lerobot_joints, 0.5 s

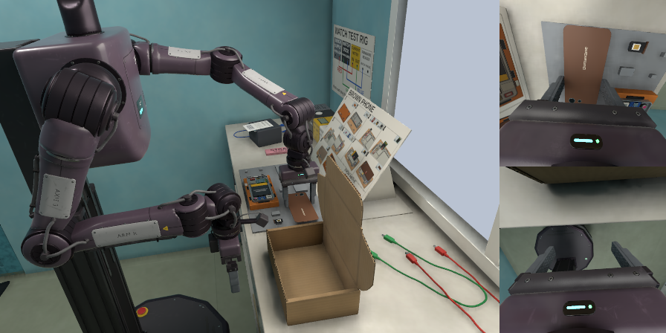R joints -30 0 -2 124 -22 -94 23, 292 -186 753, 0 0 -100, 0 -100 0, 110. L joints 80 5 -108 61 -69 1 55, 529 17 785, 0 0 -100, -100 4 0, 70. Torso joints 729. Base. Camera 276 -855 1395, 11 88 -47, 98 -17 -8
{"right_j1.pos": -30.4, "right_j2.pos": -0.3, "right_j3.pos": -1.9, "right_j4.pos": 123.8, "right_j5.pos": -22.0, "right_j6.pos": -93.6, "right_j7.pos": 23.4, "right_grip.pos": 100, "left_j1.pos": 80.5, "left_j2.pos": 4.6, "left_j3.pos": -108.4, "left_j4.pos": 60.6, "left_j5.pos": -68.6, "left_j6.pos": 0.7, "left_j7.pos": 55.3, "left_grip.pos": 64, "t1.pos": 729.4, "forward.pos": 0.0, "left.pos": 0.0, "turn_left.pos": 0.0}

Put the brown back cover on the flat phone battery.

{"right_j1.pos": -30.5, "right_j2.pos": -0.3, "right_j3.pos": -2.1, "right_j4.pos": 123.8, "right_j5.pos": -21.9, "right_j6.pos": -93.6, "right_j7.pos": 23.5, "right_grip.pos": 100, "left_j1.pos": 83.7, "left_j2.pos": 10.9, "left_j3.pos": -105.5, "left_j4.pos": 71.4, "left_j5.pos": -72.1, "left_j6.pos": -0.8, "left_j7.pos": 58.8, "left_grip.pos": 62, "t1.pos": 729.4, "forward.pos": -0.1, "left.pos": 0.1, "turn_left.pos": 0.0}
